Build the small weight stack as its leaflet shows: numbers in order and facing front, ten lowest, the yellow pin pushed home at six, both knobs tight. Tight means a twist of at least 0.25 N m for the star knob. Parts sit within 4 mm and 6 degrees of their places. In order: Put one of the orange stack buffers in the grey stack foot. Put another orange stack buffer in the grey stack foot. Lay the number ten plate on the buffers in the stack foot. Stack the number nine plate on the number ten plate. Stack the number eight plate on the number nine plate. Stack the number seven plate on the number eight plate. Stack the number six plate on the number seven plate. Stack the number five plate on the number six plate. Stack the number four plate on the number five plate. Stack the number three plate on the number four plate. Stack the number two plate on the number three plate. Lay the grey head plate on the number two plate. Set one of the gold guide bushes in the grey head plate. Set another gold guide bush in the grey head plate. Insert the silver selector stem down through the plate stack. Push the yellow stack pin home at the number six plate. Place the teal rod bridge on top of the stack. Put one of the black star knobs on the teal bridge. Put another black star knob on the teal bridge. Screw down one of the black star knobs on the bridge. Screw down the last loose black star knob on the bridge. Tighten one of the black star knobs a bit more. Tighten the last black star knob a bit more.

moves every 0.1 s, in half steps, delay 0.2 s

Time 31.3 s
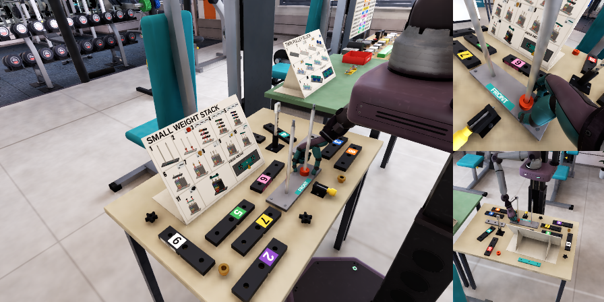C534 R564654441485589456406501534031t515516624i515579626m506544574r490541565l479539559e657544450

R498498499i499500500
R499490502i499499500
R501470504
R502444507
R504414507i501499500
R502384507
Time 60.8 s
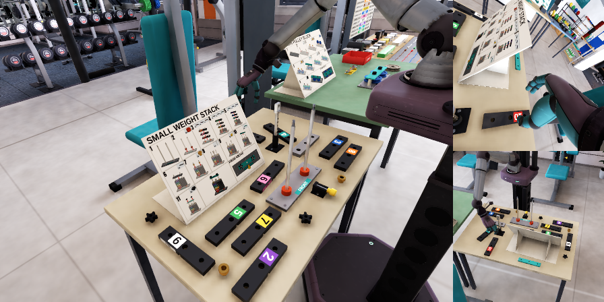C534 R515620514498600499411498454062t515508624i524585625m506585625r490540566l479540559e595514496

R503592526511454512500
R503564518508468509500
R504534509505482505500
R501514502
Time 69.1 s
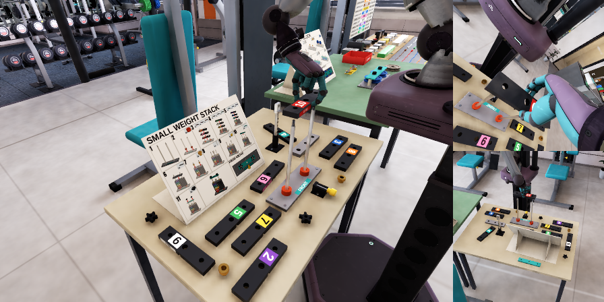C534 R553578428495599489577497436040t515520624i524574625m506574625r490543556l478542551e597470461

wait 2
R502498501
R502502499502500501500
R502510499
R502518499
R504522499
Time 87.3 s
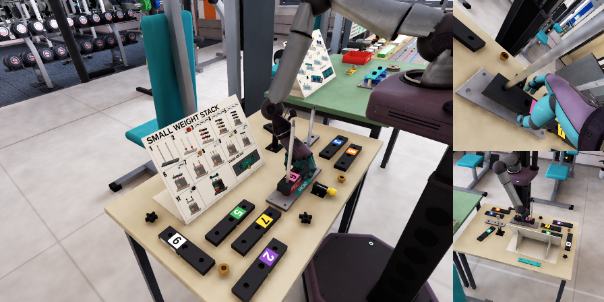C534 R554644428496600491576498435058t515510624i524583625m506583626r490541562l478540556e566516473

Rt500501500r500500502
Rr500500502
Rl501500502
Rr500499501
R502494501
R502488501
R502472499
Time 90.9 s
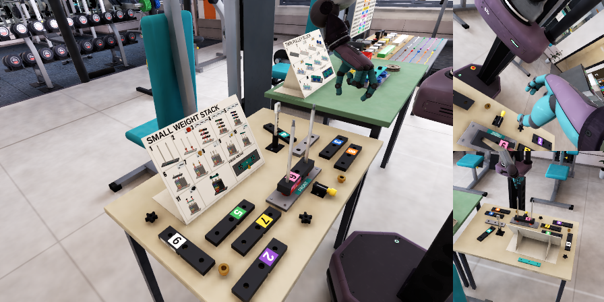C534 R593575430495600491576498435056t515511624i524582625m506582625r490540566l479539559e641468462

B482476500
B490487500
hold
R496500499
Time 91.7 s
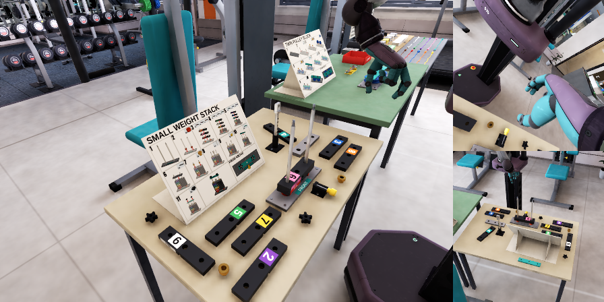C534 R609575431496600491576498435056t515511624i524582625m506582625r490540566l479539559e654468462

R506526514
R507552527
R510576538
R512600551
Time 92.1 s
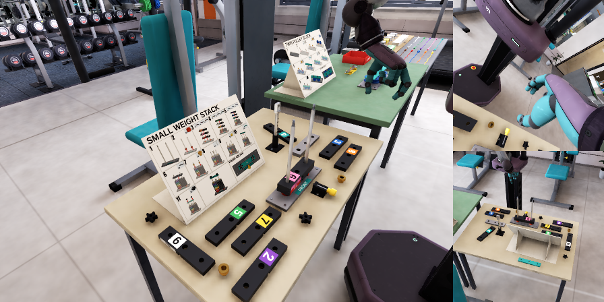C534 R609578432495600491576498435060t515509624i524584625m506585625r490540566l479539559e653470464

R516616561498498501500
R516626567
R518630568
R516630567499500502500e460588553
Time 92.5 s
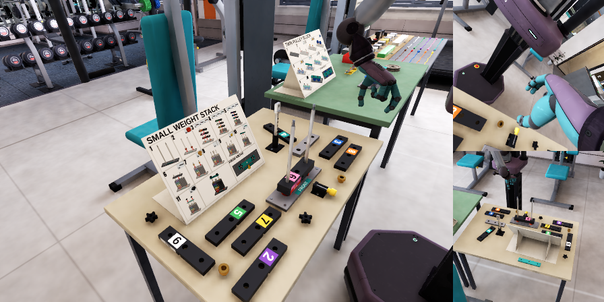C534 R611595441496599490576497435061t515509624i524585625m506585625r490540566l479539559e646481474

R516630567
R516630567
R516628567499498502500e486612563
R516620561e496610559
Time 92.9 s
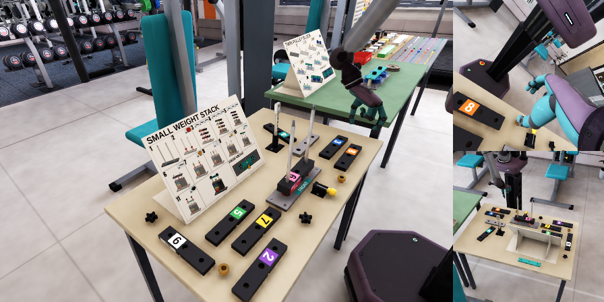C534 R613618453495599489576497435061t515509624i524585625m506585625r490540566l479539559e640497483

R513606556e499598548
R511578541
R509552527500500500500e502552521
R504528514e506532516
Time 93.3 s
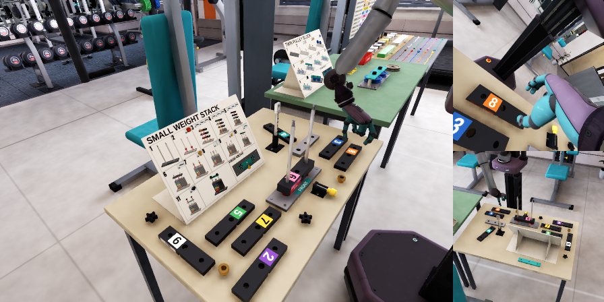C534 R615636462495599488576496436061t515509624i524585625m506585625r490540566l479539559e639511491

hold
hold
hold
hold
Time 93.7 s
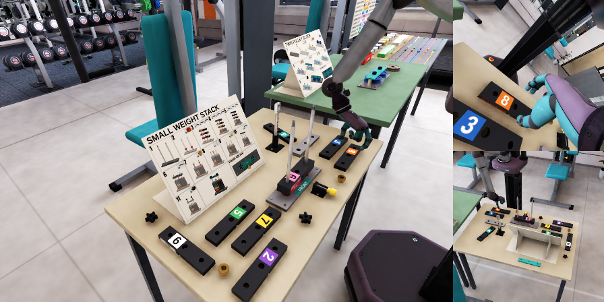C534 R616643466495599488577496436061t515509624i524585625m506585625r490540566l479539559e640518494

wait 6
R500508500t500504500i500498500m500498500
R498520499t501512499i499494500m500494499r500500498l500500499
R499540498t500506500i500497500m500498500r501500500l500499500
R499556498t500513499i499493500m500493499r500500498l500500498
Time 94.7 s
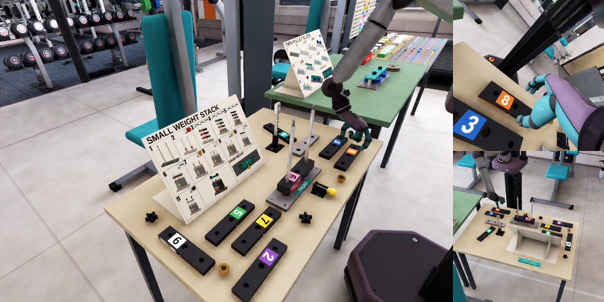C534 R615643466495599488576496436059t515510624i524584625m506584625r490540566l479539559e639519494

R499560498t499495500i500501500m500501500r500500501l500500501
R501554498m500501500
R502538499
R502524501r500500501
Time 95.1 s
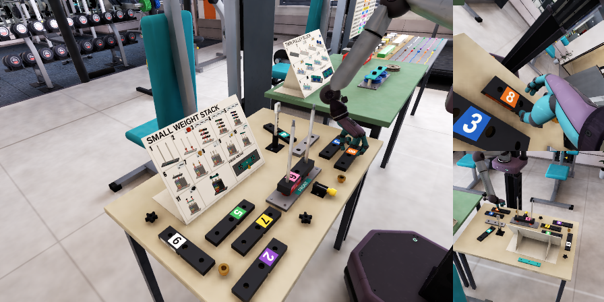C534 R615652465495599488576496436047t515518624i523579625m506580625r490540565l479539559e637527494

hold
hold
hold
Rt500506500i500495500m500495500
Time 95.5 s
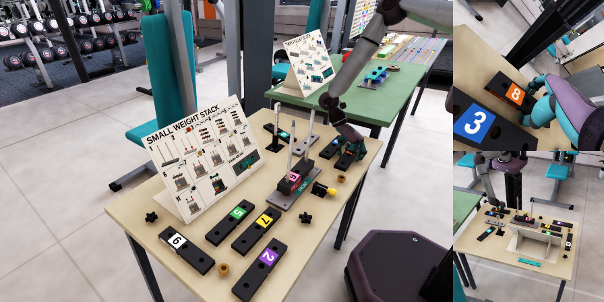C534 R615657465495599488576496436055t515512624i524581625m506582625r490540566l478539560e636530494

hold
Ri500495500
Rt500504500i500495500m500496500
Ri500495500m500496500
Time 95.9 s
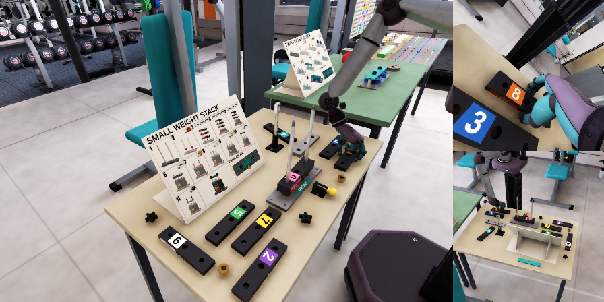C534 R615657466495599488576496436044t515517624i524577625m506577625r490540566l479539560e636530494

Rt500499500i500499500m500500501
Rt501515498i499493499m500494499r500500498l500500499
Rt503530492i499486497m499486496r500500497l501500497
Rt504541486i498479495m499480493
R502496499t504538486r500500497
R502492499t504540485i498476494m499478492r500500497l501500497
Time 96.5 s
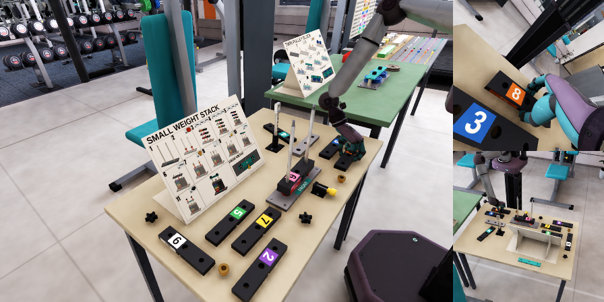C534 R615657466495599488576496436040t515521624i524575625m506576625r490540564l479539558e636530494

R502484499
R502474499r500500497
R502460499i497478494m500479492r500500497l500500498
R504452499
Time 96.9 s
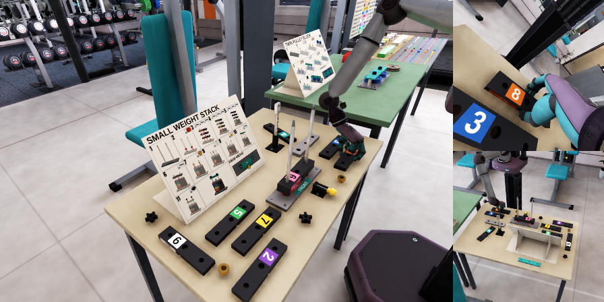C534 R614656466495599489576497436040t515520624i524574625m506574625r490540561l479539555e637529494

R504450501t505542484r500501497l500500498
R504460501
R502474501
Rr499501499l500501499
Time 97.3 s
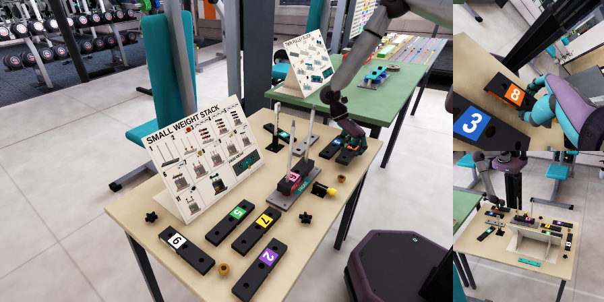C534 R615649466495599489577497436040t515520624i523574625m506574625r490541557l479539552e638523494

hold
hold
R499486498499506502500t504542484r500502499l500501499
R495480495499514502500
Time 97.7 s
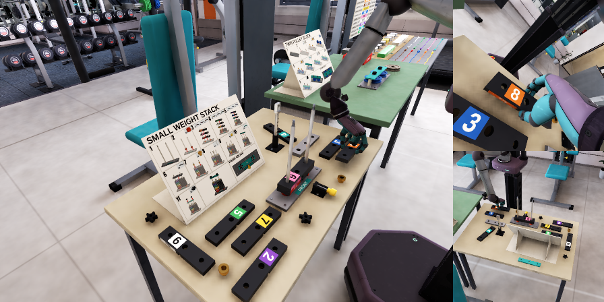C534 R615648466495599488576496436040t515520624i523574625m506574625r490541557l479540552e638522494

R488466490500526500500
R483454487500536500500
R477440485500548500500
R472430482500558500500
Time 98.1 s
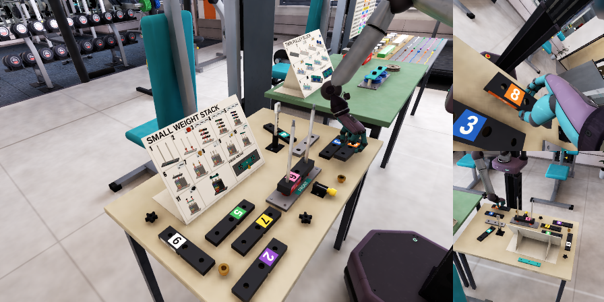C534 R613644464493599489568496427040t515520624i523574625m506574625r490543556l478541551e641519495

R471426479500562500500
R469426477500564500500
R469424477499564502500e542442498
R469424477499564502500
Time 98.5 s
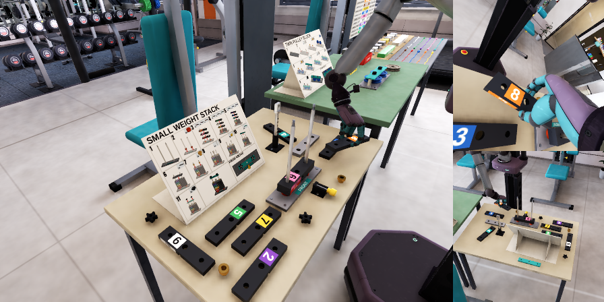C534 R607633461490599492539497408040t515520624i523574625m506574625r490543556l478541551e648511497

R469424477499564502500
R469426479500564500500
R469426479500564500500t503542483i499478494l500501500
R467424478500564500500
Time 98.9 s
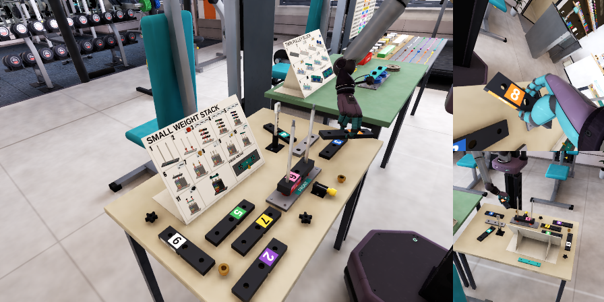C534 R601622457488599497502497400040t515520624i523574625m506574625r490543556l478541551e655500495

R467424476499564502500
R469424477499564502500
R469426477499564502500
R469424477500564500500
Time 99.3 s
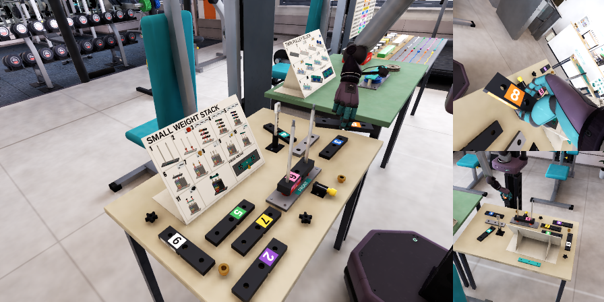C534 R595610454487599502465497406040t514520624i525574625m507574625r490543556l478542551e662490492

R467424476500564500500
R467424476500564500500
R467426476499564502500
R467426476499562502500
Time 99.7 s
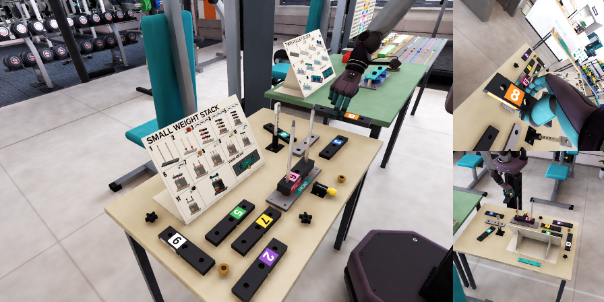C534 R589598450489599506433497426040t514520624i525574625m507574625r490543556l478542551e666480484

R469426477499562502500
R467424476500562500500
R467428476500564500500
R463432475500564500500e480436357
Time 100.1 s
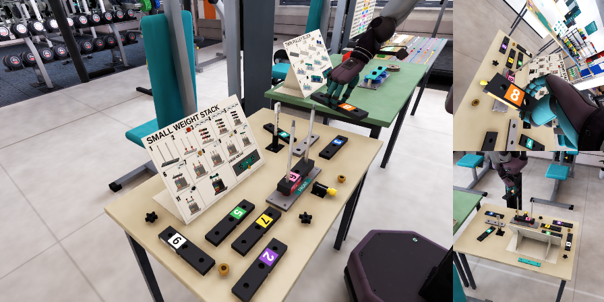C534 R584588447491599509412497452040t514520624i525574625m507574625r490543556l478542551e667472476

R461442476499560502500t506542483e476452358
R457452475499558502500e471466367
R450460471499560502500e466480386
R445474466499560502500e454498427
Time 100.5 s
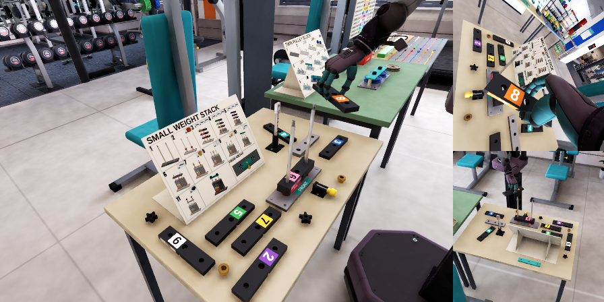C534 R577578442496599511401497490040t515520624i525574625m507574625r490543556l478542551e662459449

R442484463498562501500e445514459
R439490460498562501500e434524477
R437492459498562501500e429530480
R437492457498562501500e425536479
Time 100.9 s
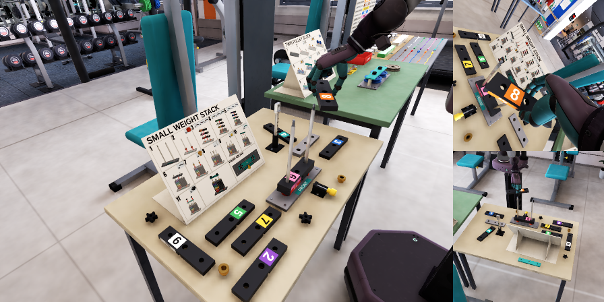C534 R566576436499599511403496525040t515520624i525574625m507574625r490543556l478542551e654460439

R444496461498556501500e427538477
R454498466498548501500
R467502476499534502500
R481502486499522502500
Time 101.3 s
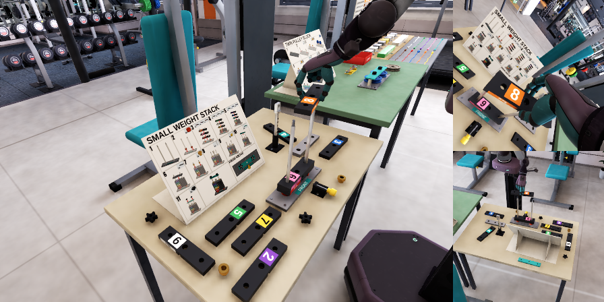C534 R557576430502600509415497553040t515520624i525574625m507574625r490543556l478542551e644464437

R491502493
hold
hold
hold
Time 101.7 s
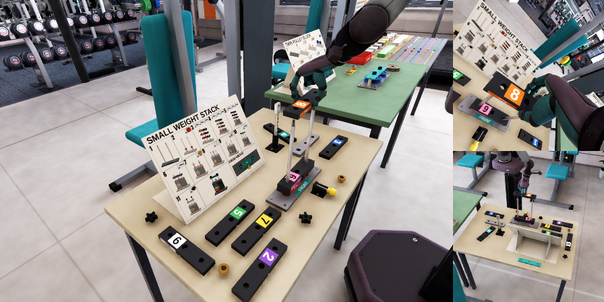C534 R553578428502600508423497564040t515520624i525574625m507574625r490543556l478542551e638468434

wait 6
R504492499
hold
hold
R504496501500502500500
R504500501
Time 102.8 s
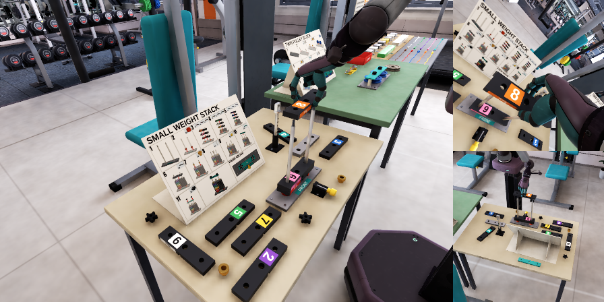C534 R553578428502600508423496564040t515520624i525574625m507574625r490543556l478542551e637469434

R504510501
R504518499499502502500
R504522499
R502524499
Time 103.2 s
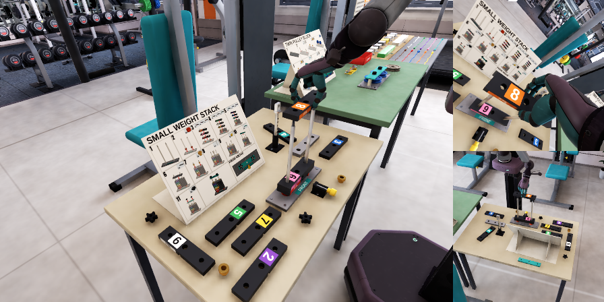C534 R553580428503600508424497564040t515520624i525574625m507574625r490543556l478542551e637469434

R502524501
R502524501
R504526501
R504530499
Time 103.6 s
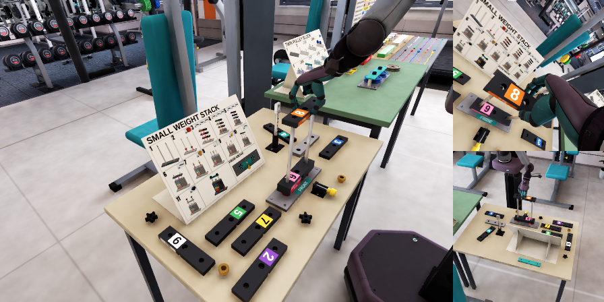C534 R553586428502600508424496565040t515520624i525574625m507574625r490543556l478542551e633472434

R504544499
R504562499
R504584499
R504600501
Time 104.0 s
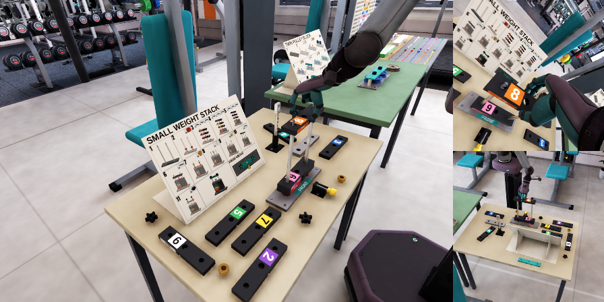C534 R553594428502600508424496565040t516520624i525574625m507574625r490543556l478542551e628476433

R504610499
R504614501e436582478
R504614499e440586477
R504612499e444590478
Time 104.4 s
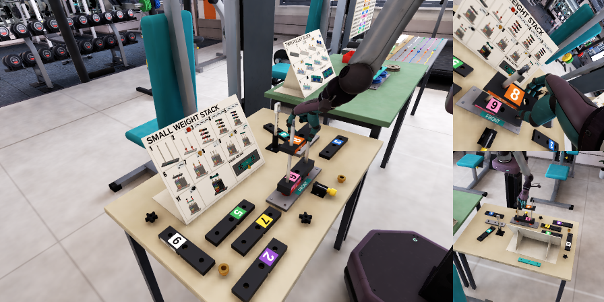C534 R553613428502600508424497565040t516520624i525574625m507574625r490543556l478542551e618488431

R504604499e451588484
R504592501e458582486
R504570501
R504548501
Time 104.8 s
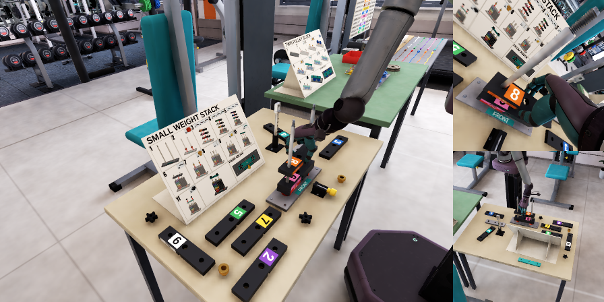C534 R553632428502600508424496565040t516520624i525574625m507574625r490543556l478542551e609502428

R504526499
R504512499
R502502501
R502502501t502532490i497483496m499485495
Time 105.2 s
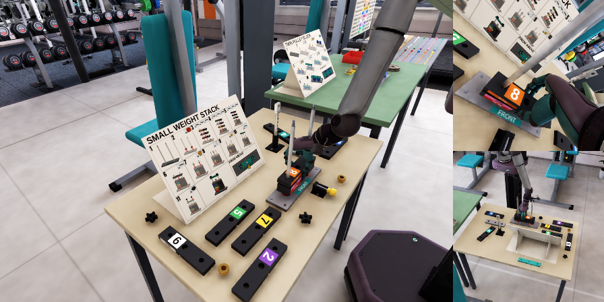C534 R553640428502600508424496565040t516520624i525574625m507574625r490543556l478542551e606508427

Rt501512498i499494499m500495499
Rt500499500i500501500m500501500
Rt500497500i501503500m500503500
Rt500496500i501505500m500505500
